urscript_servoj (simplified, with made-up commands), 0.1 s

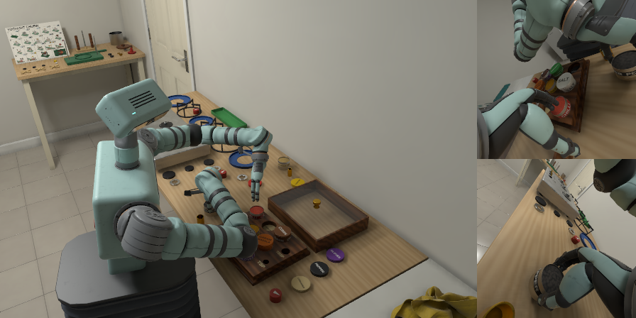R joints 68 0 -71 97 64 -81 53, 286 222 37, 0 0 -100, 26 97 0, 47, tips 13 8 105, 20 68 106, 5 68 106. L joints 55 56 -41 95 137 -101 -36, 454 182 87, 0 0 -100, 34 94 0, 70, tips 12 2 105, 20 -80 106, 6 -80 105. Torso joints 253. Base. Camera 117 -1016 969, 19 84 -51, 97 -25 -4
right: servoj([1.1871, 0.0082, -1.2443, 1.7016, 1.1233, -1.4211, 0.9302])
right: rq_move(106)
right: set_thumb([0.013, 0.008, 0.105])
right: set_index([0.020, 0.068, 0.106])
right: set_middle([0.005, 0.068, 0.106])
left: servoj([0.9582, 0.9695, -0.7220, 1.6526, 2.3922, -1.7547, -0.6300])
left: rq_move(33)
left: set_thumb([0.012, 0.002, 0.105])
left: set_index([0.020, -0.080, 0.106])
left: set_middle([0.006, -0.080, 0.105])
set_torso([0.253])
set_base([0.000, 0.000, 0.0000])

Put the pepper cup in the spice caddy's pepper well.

right: servoj([1.1867, 0.0101, -1.2442, 1.7036, 1.1234, -1.4211, 0.9305])
right: rq_move(152)
right: set_thumb([0.013, 0.014, 0.104])
right: set_index([0.019, 0.068, 0.105])
right: set_middle([0.005, 0.065, 0.105])
left: servoj([0.9328, 1.0395, -0.6914, 1.5622, 2.4675, -1.8172, -0.7242])
set_base([0.000, 0.000, -0.0003])
